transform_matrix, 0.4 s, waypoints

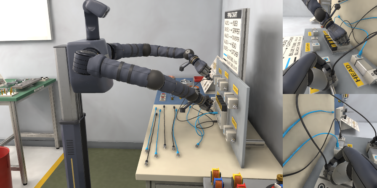R 696 89 76, 76 6 -65, -7 100 0, 0, tips 18 36 124, 16 56 125, 7 44 65, -10 41 57, -22 41 52. L 698 265 240, 76 -6 -65, 8 100 0, 0, tips 18 -37 124, 16 -58 125, 7 -44 65, -10 -41 57, -21 -40 52. Base. Camera 472 -1475 604, -12 96 -26, 99 11 -3
right matrix: -0.645 -0.072 0.761 0.696 -0.043 0.997 0.058 0.089 -0.763 0.005 -0.646 0.076; gripper: 0.000; thumb: 0.018 0.036 0.124; index: 0.016 0.056 0.125; middle: 0.007 0.044 0.065; ring: -0.010 0.041 0.057; little: -0.022 0.041 0.052
left matrix: -0.645 0.083 0.760 0.698 0.055 0.997 -0.063 0.265 -0.762 0.001 -0.647 0.240; gripper: 0.000; thumb: 0.018 -0.037 0.124; index: 0.016 -0.058 0.125; middle: 0.007 -0.044 0.065; ring: -0.010 -0.041 0.057; little: -0.021 -0.040 0.052
base: 0.000 0.000 0.000

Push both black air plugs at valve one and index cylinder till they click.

right matrix: -0.642 -0.066 0.764 0.696 -0.041 0.998 0.052 0.088 -0.766 0.002 -0.643 0.073; thumb: 0.018 0.062 0.113; index: 0.021 0.030 0.112; middle: 0.007 0.045 0.063; ring: -0.011 0.042 0.057; little: -0.021 0.041 0.051
left matrix: -0.639 0.075 0.765 0.698 0.049 0.997 -0.057 0.265 -0.767 0.001 -0.641 0.238; thumb: 0.019 -0.064 0.112; index: 0.021 -0.033 0.112; middle: 0.007 -0.045 0.063; ring: -0.010 -0.044 0.056; little: -0.021 -0.042 0.051
base: 0.001 0.000 -0.001
